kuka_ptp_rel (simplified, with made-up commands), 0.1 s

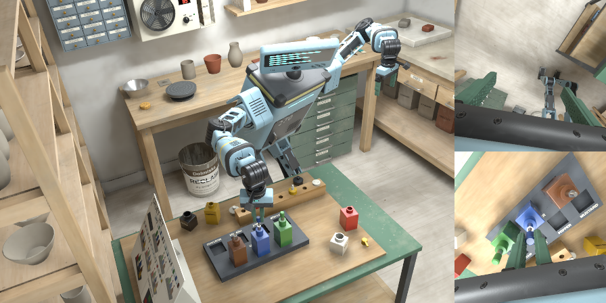R joints -25 121 47 56 111 -92 35, 528 -604 207, -1 1 -100, -70 -72 0, 15. L joints 20 117 30 120 123 -92 40, 368 364 278, 0 0 -100, 0 -100 0, 110. Torso joints 389. Base. Camera 1330 -1248 1238, -67 46 -58, 62 78 -10

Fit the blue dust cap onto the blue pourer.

R: PTP_REL {A1 0.12, A2 -0.16, A3 -0.04, A4 0.29, A5 -0.09, A6 0.04, A7 0.13}
R: GRIP(0.5)
